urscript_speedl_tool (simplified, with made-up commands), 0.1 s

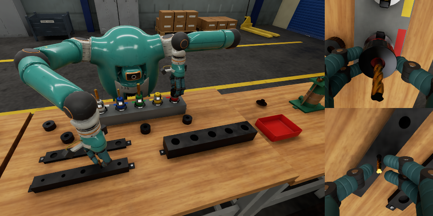R -190 480 302, 0 100 0, -80 0 60, 13, tips 0 -16 145, 12 14 147, -12 15 147. L 80 428 664, 1 100 -1, -34 1 94, 37, tips 0 27 145, 12 -28 146, -12 -26 146. Base. Camera 549, 2 63 78, 100 -3 0

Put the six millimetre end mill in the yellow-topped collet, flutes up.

right: speedl(in_tool([0.000, 0.000, 0.000, 0.00, 0.00, 0.00]), a=5)
right: rq_move(229)
right: set_thumb([0.000, 0.000, 0.000])
right: set_index([0.000, 0.000, 0.000])
right: set_middle([0.000, 0.000, 0.000])
left: speedl(in_tool([0.000, 0.000, 0.000, 0.00, 0.00, 0.00]), a=5)
left: rq_move(210)
left: set_thumb([0.000, 0.000, 0.000])
left: set_index([0.000, 0.000, 0.000])
left: set_middle([0.000, 0.000, 0.000])
set_base([0.000, 0.000, 0.00])
